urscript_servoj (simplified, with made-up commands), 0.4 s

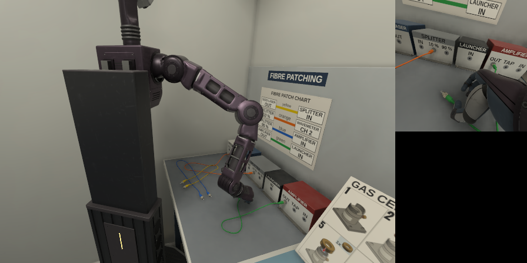R joints 2 66 -113 85 -46 -73 -138, 92 -447 27, 45 17 -88, 34 -94 0, 13, tips 14 22 90, 14 58 91, 6 36 62, -9 34 55, -18 33 50. Torso joints 908. Base. Camera -603 -404 576, 92 21 -34, 23 -97 1
servoj([0.0310, 1.1542, -1.9699, 1.4749, -0.8007, -1.2674, -2.4090])
rq_move(215)
set_thumb([0.014, 0.022, 0.090])
set_index([0.014, 0.058, 0.091])
set_middle([0.006, 0.036, 0.062])
set_ring([-0.009, 0.034, 0.055])
set_little([-0.018, 0.033, 0.050])
set_torso([0.908])
set_base([0.000, 0.000, 0.0000])

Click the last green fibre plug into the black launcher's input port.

servoj([0.0557, 1.0997, -1.9442, 1.4233, -0.7529, -1.2331, -2.4389])
rq_move(214)
set_thumb([0.014, 0.021, 0.090])
set_base([0.000, 0.000, -0.0001])
